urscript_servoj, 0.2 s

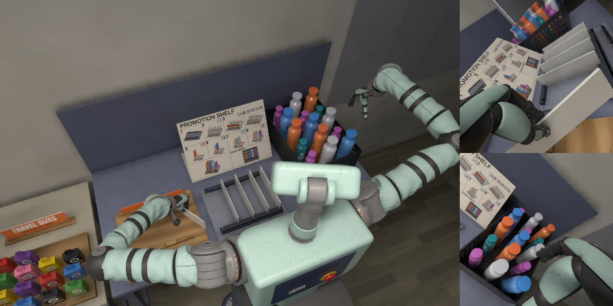R joints 55 109 -45 99 131 -87 42, 397 -482 436, -24 7 -97, 97 -8 -24, 81, tips 13 -10 103, 18 89 104, 3 90 105. L joints 42 75 -68 111 88 -30 -4, 406 232 143, 2 -7 -100, -60 80 -7, 0, tips 13 -31 105, 19 -43 106, 5 -44 105. Torso joints 372. Base. Camera -278 297 1348, 58 -22 -79, -37 -93 -1
servoj([0.9674, 1.8947, -0.7821, 1.7200, 2.2898, -1.5244, 0.7398]) # right
rq_move(0) # right
set_thumb([0.013, -0.010, 0.103]) # right
set_index([0.018, 0.089, 0.104]) # right
set_middle([0.003, 0.090, 0.105]) # right
servoj([0.7377, 1.3038, -1.1856, 1.9430, 1.5399, -0.5314, -0.0644]) # left
rq_move(255) # left
set_thumb([0.013, -0.031, 0.105]) # left
set_index([0.019, -0.043, 0.106]) # left
set_middle([0.005, -0.044, 0.105]) # left
set_torso([0.372])
set_base([0.000, 0.000, 0.0000])

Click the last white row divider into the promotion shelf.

servoj([0.9667, 1.8964, -0.7825, 1.7203, 2.2915, -1.5228, 0.7381]) # right
servoj([0.8121, 1.1857, -1.1980, 1.8501, 1.8122, -0.6524, -0.3700]) # left
set_thumb([0.015, -0.041, 0.102]) # left
set_index([0.019, -0.040, 0.104]) # left
set_middle([0.005, -0.041, 0.103]) # left
